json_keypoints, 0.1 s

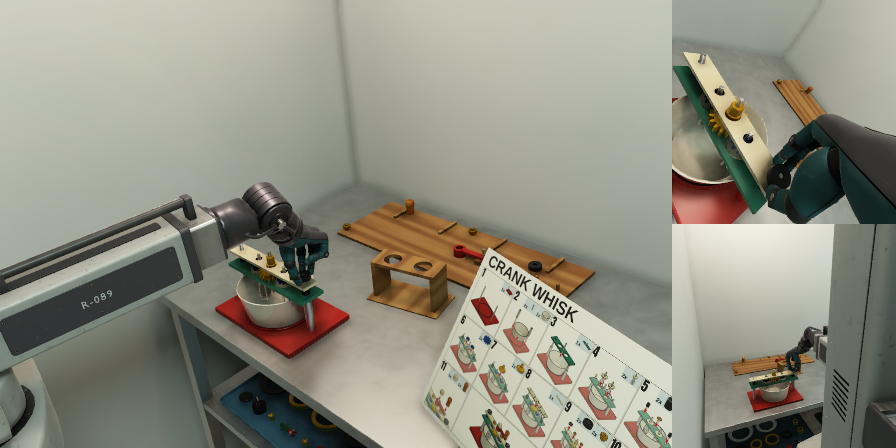R 639 107 1011, -1 0 -100, 82 58 -1, 23, tips 14 28 122, 24 65 123, 7 66 123, -9 31 78, -18 32 69. Base. Camera 176 -913 1701, 42 78 -47, 84 -52 -11
{"arm": {"points": [640.3, 107.1, 1131.3, 621.7, 95.1, 1011.5, 656.5, 119.6, 1011.2], "thumb": [14.3, 27.7, 122.1], "index": [23.8, 64.6, 122.9], "middle": [6.7, 65.9, 123.1], "ring": [-8.8, 31.1, 77.6], "little": [-17.5, 31.8, 69.0]}, "base": [0.0, 0.0, 0.000]}

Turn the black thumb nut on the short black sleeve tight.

{"arm": {"points": [640.3, 108.9, 1131.5, 627.1, 106.4, 1011.5, 653.4, 110.4, 1011.5], "thumb": [16.1, 43.2, 117.2], "index": [22.9, 58.9, 121.0], "middle": [5.7, 55.9, 119.1], "ring": [-8.9, 30.6, 74.5], "little": [-16.8, 31.1, 65.8]}, "base": [-0.1, -0.1, 0.000]}
